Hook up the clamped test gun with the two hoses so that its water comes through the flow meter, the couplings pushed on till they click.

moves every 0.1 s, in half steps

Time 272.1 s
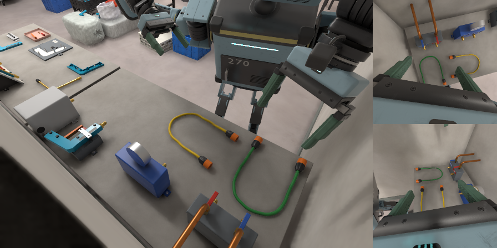C550 R489585403558550435436478426110e436586507 L544576314468594485455499589110e623539369

hold
B500498500
B499494499
B498489498
B497483498
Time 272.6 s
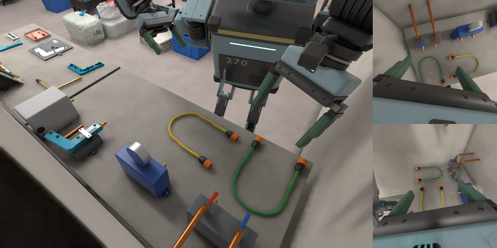C550 R488585404557550435436478427110e434586508 L542576315468594485455499589110e620539370

B497477498
B496473497
B495469496
B495467496
B495466496
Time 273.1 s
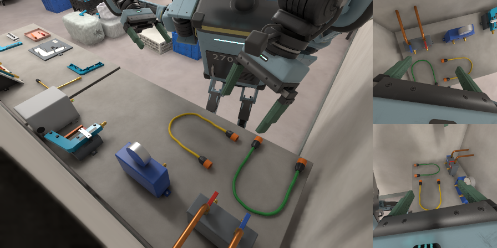C550 R473585413557550434435478427110e421586518 L526576324468594485456499590110e605539377

B495465496
B495465496
B495466496
B495469496
B495473496
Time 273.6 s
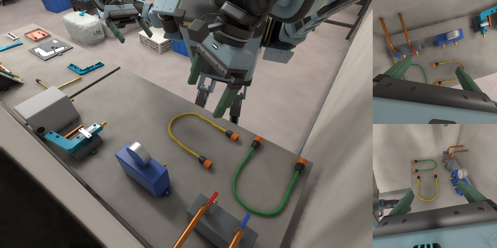C550 R454585425556550433434478429110e405586529 L506575335468594486458500591110e587539386

B496476497
B497481498
B498486498
B499492499
hold
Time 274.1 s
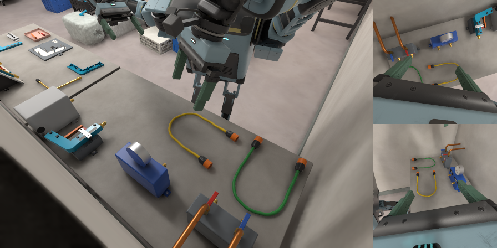C550 R446585430555549433433478429110e397586536 L497575339468594486459500591110e578539390

hold
hold
hold
hold
R501504490501500497497
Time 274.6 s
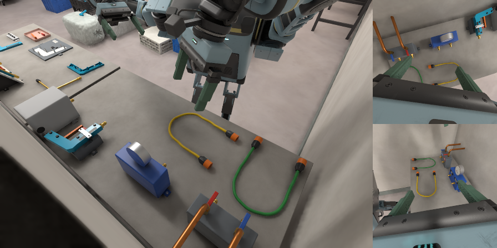C550 R447585429555550433433478429110e397586535 L498575339468594486459499591110e579539390

R507512477502500492490
R510522459504502488500
R513530441507502484491
R519538427509502480500
R525546422511502479492
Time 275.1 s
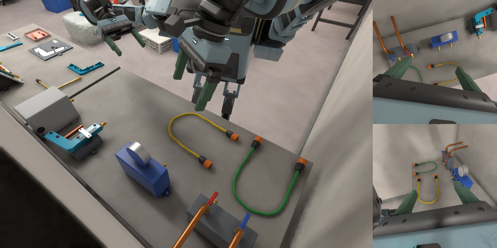C550 R451593414561545435430493429084e391596519 L498576339468594486459500591110e579539390

R531550420513500483500
R536552422515500486492
R539554425515500491500e503540405
R541556428516500492493
R543556432517500497500
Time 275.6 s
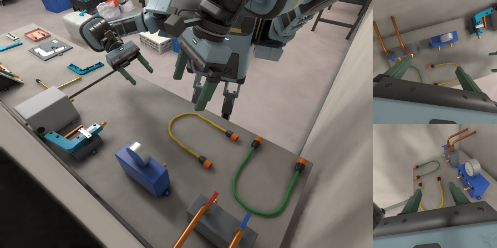C550 R462608394567547443431512429068e391610490 L498575339468594486459500591110e578539390

R546556434518498498494
R552558435517498501500
R554558439516498504496
R554558443516498507500
R555558445516498507500
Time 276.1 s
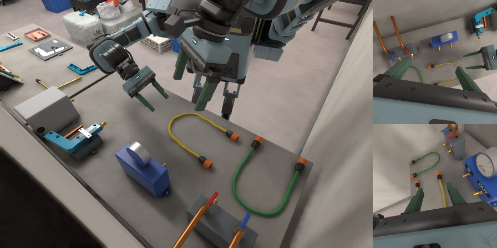C550 R477625377567558453432521430058e399617466 L498576339468594486459500591110e578539390

R557558447515498509500
R559562447513498513500
R560560449512498516500
R561560451511498519500
R562562453511496522500
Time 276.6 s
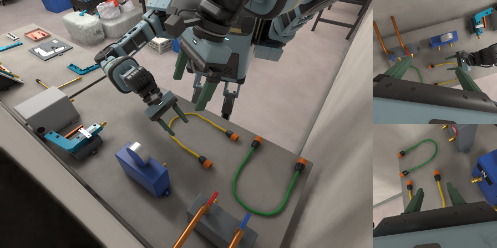C550 R492640364560570462431521430058e414619444 L498576339468594486459500591110e578539390

R562562455507496524500
R562560455504498526500
R560558456503498528500
R556554461501498528500
R547544466498498524500
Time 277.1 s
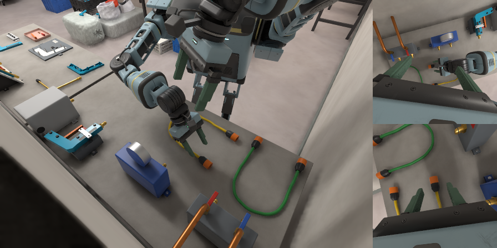C550 R511658351540586468430506429058e435617428 L498576339468594486459499591110e578539390

R532532476499498517500
R518518484497500511500
R507508493
R503502498
hold
hold
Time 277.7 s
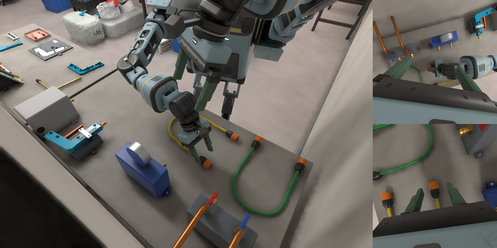C550 R514661348534588467430500428058e444616424 L498576339468594486459499591110e579539390

R502510503500498500500
R501522506
R502538508
R504548507
R502550503
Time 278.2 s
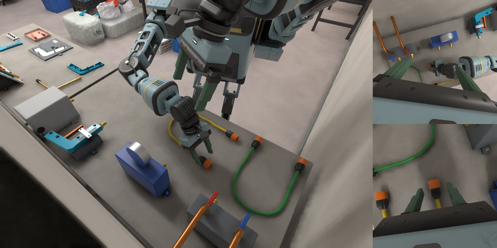C550 R515669350535588467431500428058e444620425 L498576339468594486459499591110e579539390

R501546502
R500534500
R500522500
hold
R500504500
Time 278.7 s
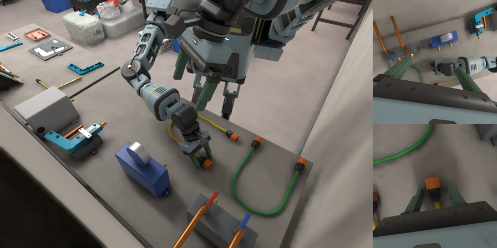C550 R515677350535588467431500428058e445624426 L498576339468594486459499591110e579539390

R499500498500500500460
R500500500500498500460
R500498500500500500460
R500500500500500500465
hold
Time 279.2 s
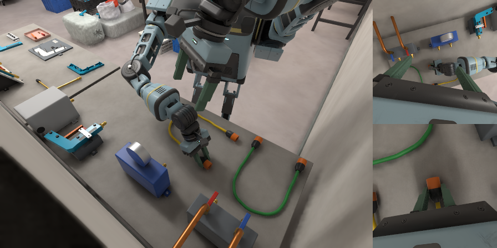C550 R515677350535588467431500427030e445624426 L498576339468594486459499591110e579539390

hold
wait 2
R490492504500502500500
R479484508500506500500
R460472515500514500500e457480510
R445462522500522500500e443478518
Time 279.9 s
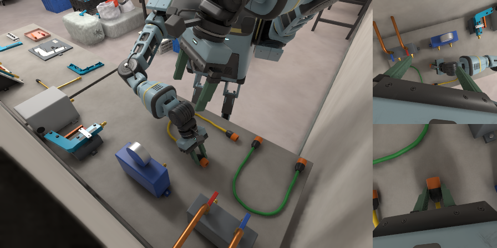C550 R511674352533588465428500431030e440622427 L498576339468594486459499591110e579539390

R432458530500528500500
R424462537500532500500
R420470542501536502500
R420476542501536502500
R418480543500534500500
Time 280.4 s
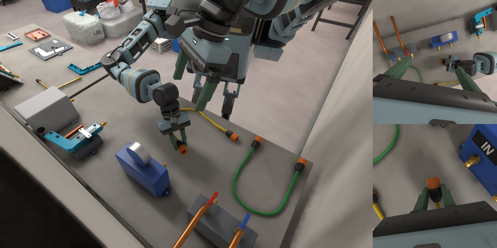C550 R490664362520588457410499457030e421618437 L498576339468594486459499591110e579539390

R418488546502534499500
R417492548502534499500
R417494548500534500500
R415498549500534500500e453490557
R417500548500534500500
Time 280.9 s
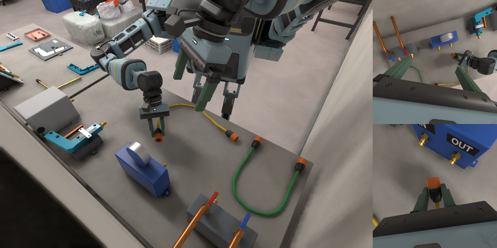C550 R467662375506588452401500488030e406617453 L498576339468594486459499591110e579539390

R418502550501534502500
R418504550501534502500
R416506551500536500500
R416508551500536500500
R418510550500536500500
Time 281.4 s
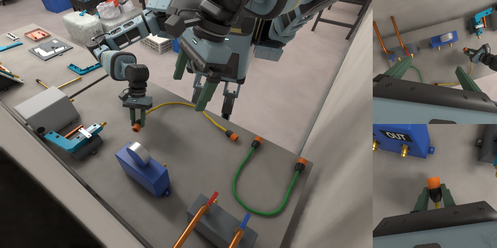C550 R443663389490588453402500521030e397617471 L498576339468594486459499591110e579539390

R418510550500538500500e477490563
R417512553502540499500e482484558
R421510551502540499500
R428508544500534500500
R440506536500526500500
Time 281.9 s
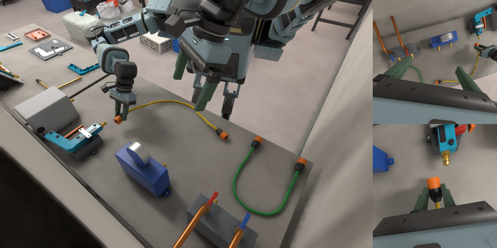C550 R422666402475588460416501554030e392614487 L498576339468594486459499591110e579539390

R459504525501516502500
R476502515501508502500
R488500507
hold
hold
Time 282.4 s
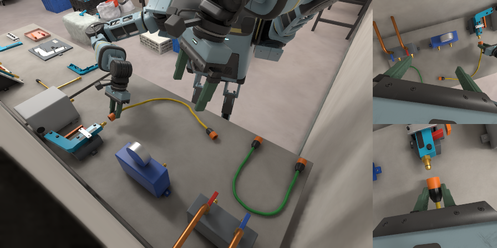C550 R415666406471588462421500561030e391613492 L498576339468594486459499591110e579539390

hold
hold
R498498492
R493498485500498500500
R489498478
R487498475
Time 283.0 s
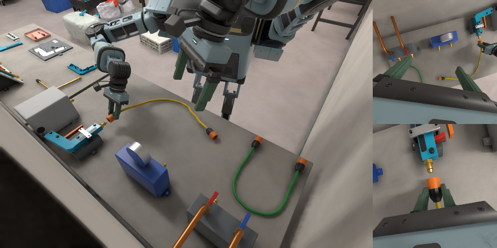C550 R414666403471588462420500560030e391613491 L498576339468594486459499591110e579539390

R483498475
R484500477
R484500477
R483498475497498499500
R479498473
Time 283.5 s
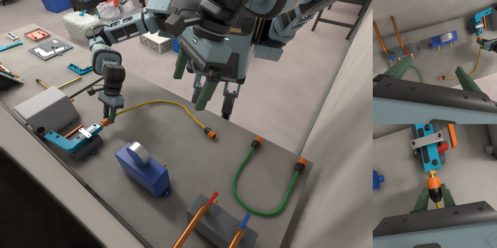C550 R410666398471588463420500561030e392614487 L498575339468594486459500591110e578539390

R478498471e502496487
R476498468e502494485
R475498466
R486498481
R495498491
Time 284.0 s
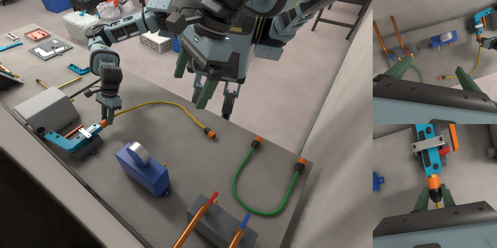C550 R409666396473589464420500560030e392613486 L499575340468593486459500591110e579539390

R502498499
R506498506
R508498505497500502500
R508498505
hold
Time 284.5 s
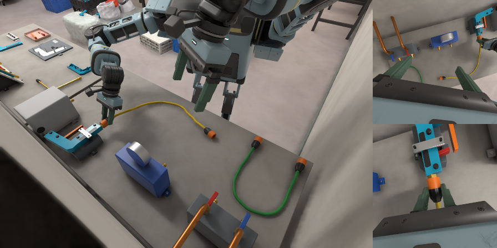C550 R409666396471588462420500560030e392613487 L498576339468594486459499591110e579539390

hold
R507498507500500500527
hold
hold
R500500500
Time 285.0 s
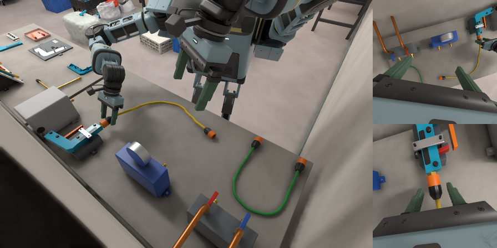C550 R410666397471588462420500560057e392613488 L498575339468594486459499591110e579539390

hold
hold
R501494502
R503486505
R508476509
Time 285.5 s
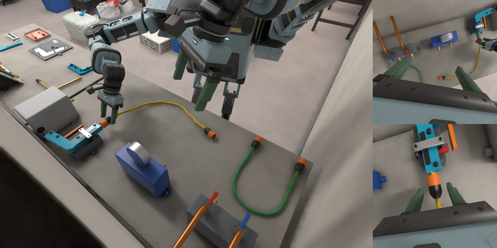C550 R410664398471588462420500560057e391612488 L498576339468594486459499591110e579539390

R514462515
R527456517500494500500
R542458512501488497500
R563472504501482497500
R583488494501474497500
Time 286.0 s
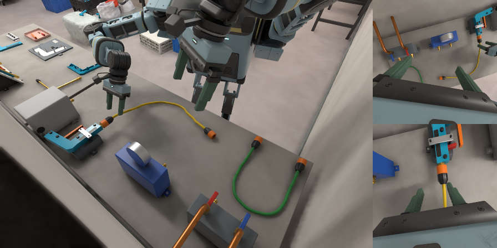C550 R422654401477588459414501551057e391610487 L498575339468594486459499591110e579539390

R595498487502468496500e508506455
R600504483501466497500e511506449
R604506483501464497500
R604506483501464497500
R606508485501464497500
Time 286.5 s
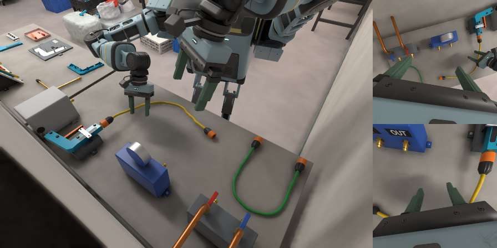C550 R451655396494589455402503520057e395613473 L498575339468594486459500591110e578539390

R603508484499464498500
R604508483499462498500e532512438
R606508485499462498500e536510436
R603506484497464499500e541514437
R604508486498464501500e546514437
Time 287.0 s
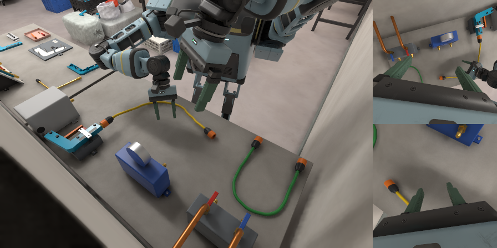C550 R480657392511588454401504485057e405618456 L498576339468594486459500591110e578539390

R604506486498464501500e550510437
R604506486497464499500e552508440
R601506485496464500500
R604506486496464500500
R598506487497466502500
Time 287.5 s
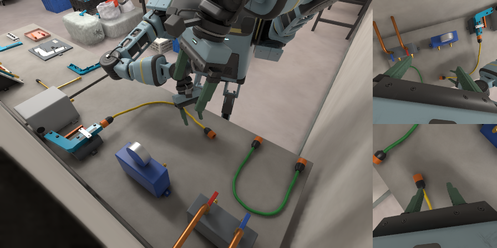C550 R506659389524587457411502455057e421620439 L498576339468594486459499591110e578539390

R585504490497470502500
R566502493496476500500
R544502495497484499500
R521502496500492500500
R509500499
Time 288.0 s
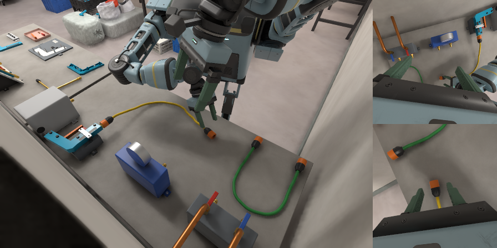C550 R522660387531587461421500438057e431621431 L498576339468594486459500591110e578539390

R502500499
Re497494499
hold
hold
R503512501500498500500
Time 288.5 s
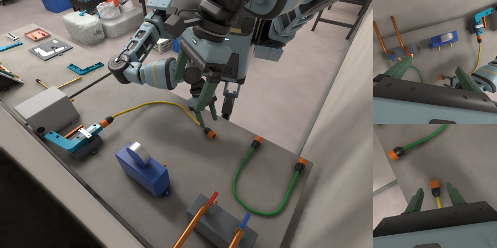C550 R522660387531586460421500438057e431620431 L498576339468594486459499591110e579539390

R503526501
R504540500500498500500
R503550498500496500500
R503552498
R502548499
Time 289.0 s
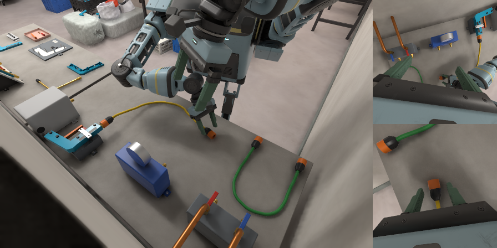C550 R523672387532586461423500436057e432626433 L498576339468594486459499591110e579539390

R500538500
R500524500
R500512500
hold
hold
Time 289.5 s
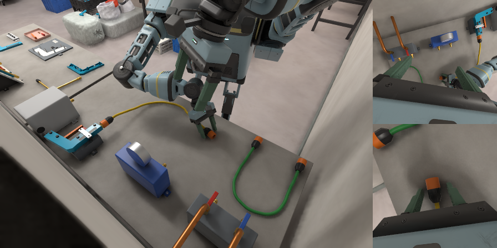C550 R523677387532586461423500436057e433629434 L498575339468594486459499591110e579539390

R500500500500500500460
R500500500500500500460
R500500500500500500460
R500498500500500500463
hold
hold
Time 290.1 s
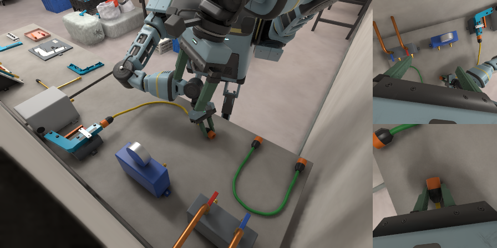C550 R523677387532586461423500436031e433629434 L498576339468594486459499591110e578539390

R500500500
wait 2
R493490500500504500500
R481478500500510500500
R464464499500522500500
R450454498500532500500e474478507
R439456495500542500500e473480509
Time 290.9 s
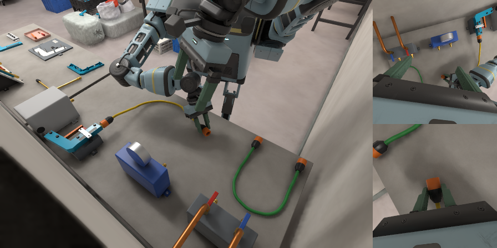C550 R516669387526586457414500449032e428626436 L498575339468594486459499591110e579539390

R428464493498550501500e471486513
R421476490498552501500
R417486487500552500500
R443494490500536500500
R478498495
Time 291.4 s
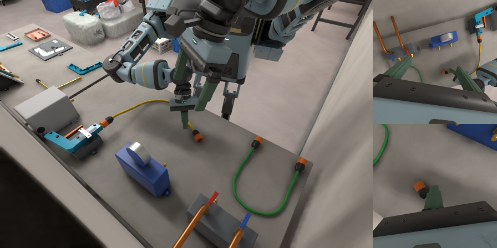C550 R496663384505586450400500491000e422625440 L498576339468594486459499591110e579539390

hold
hold
R503500501500498500510
R504500500500494500517
R509498499500488500500
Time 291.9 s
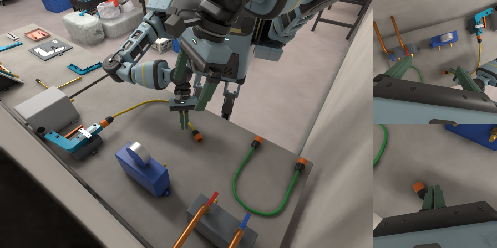C550 R496663383506586450401500489012e422625440 L498576339468594486459499591110e579539390

R514496501500484500527
R521494499500480500500
R528494499500478500523
R532492499502476499500
R535492500502476499505
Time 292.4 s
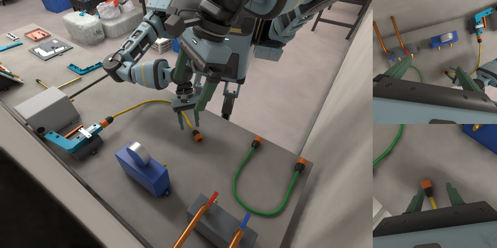C550 R502662383515586452404500470054e423623438 L498576339468594486459499591110e578539390

R532492499500480500500
R529492501500482500500
R521494499500488500500
R513496499500492500500
hold
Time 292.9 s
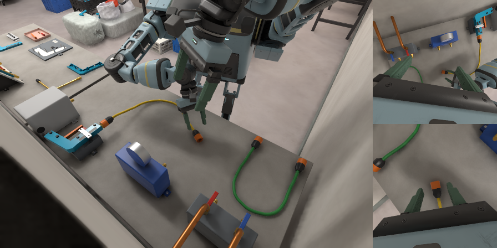C550 R509660383522586455410500457058e426622436 L498576339468594486459499591110e578539390

hold
hold
R500512500
R500526500
R500542500
R500552500e501520509
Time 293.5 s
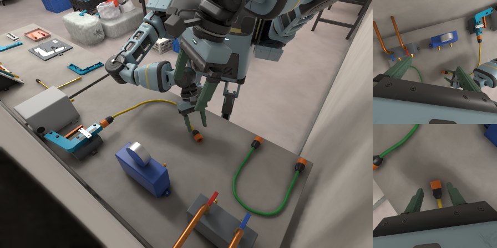C550 R509665383522586455410500456058e426625437 L498576339468594486459499591110e579539390

R500552500
R497548499
R498538501
R500524500
R500510500
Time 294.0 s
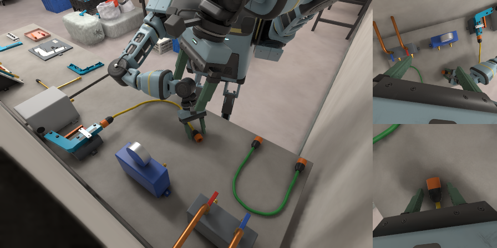C550 R509676383522586455410500457058e426630439 L498576339468594486459499591110e579539390

R500504500
hold
R500500500500500500460
R500500500500500500460
R500500500500500500460
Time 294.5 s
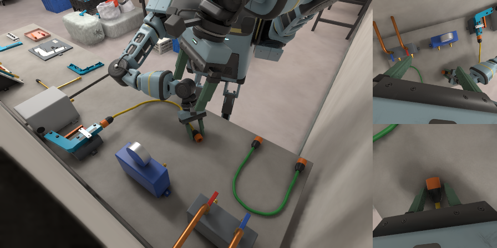C550 R509677383522586455410500456038e426630439 L498576339468594486459499591110e579539390

R500500500500500500462
hold
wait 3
R496488500500504500500
R487476501500510500500
R472462501500520500500
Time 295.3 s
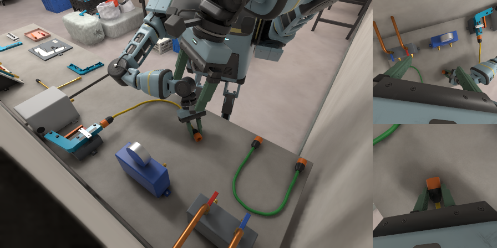C550 R508674383521586454409500460031e426629439 L498576339468594486459499591110e579539390

R460452499500530500500
R447454497500540500500
R439462495500548500500
R432476492500552500500
R430488489501550502500e489492505
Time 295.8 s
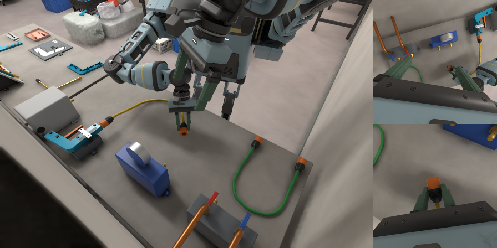C550 R493664382502586450400501498031e422626441 L498576339468594486459499591110e579539390

R431498483499550503500e492494502
R430500477498552501500
R434506472500552500500
R438508468500550500500e505492492
R449508466500542500500e505478485
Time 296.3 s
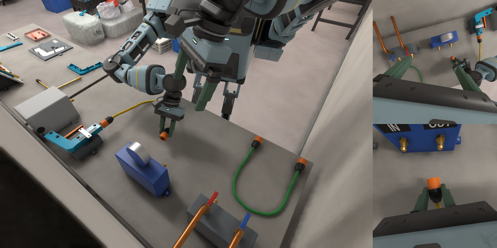C550 R474665375478587455411500545031e421625440 L498575339468594486459500591110e579539390

R458504465500534500500e507480484
R472502473500522500500
R484500482500512500500
R492498491
hold
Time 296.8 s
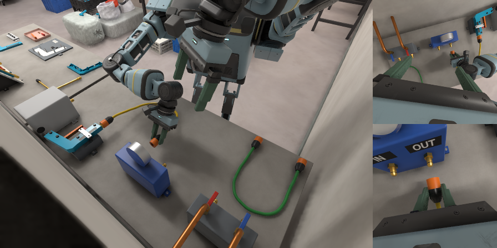C550 R467666369470587460421500561031e423623438 L498576339468594486459499591110e578539390

hold
hold
R497502495
R491502489498500501500
R486502481
R481502476
